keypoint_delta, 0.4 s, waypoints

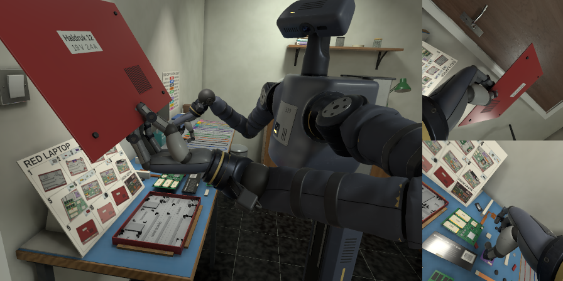R -118 338 1081, 0 100 0, -100 0 6, 33, tips 16 13 113, 16 77 108, 6 44 74, -10 40 66, -21 39 59. L -106 79 395, -50 -86 9, 86 -50 6, 0, tips 15 -42 123, 20 -54 125, 5 -51 125, -11 -48 118, -28 -53 108. Base. Camera 522, 1 29 96, 100 -4 0

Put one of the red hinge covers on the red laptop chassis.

R512509593489500493512500509t500506495i500496498m500500499r500500500l500500500 L500500499501499501501499501t497461475i499524488m500512493r500503498 B500500500
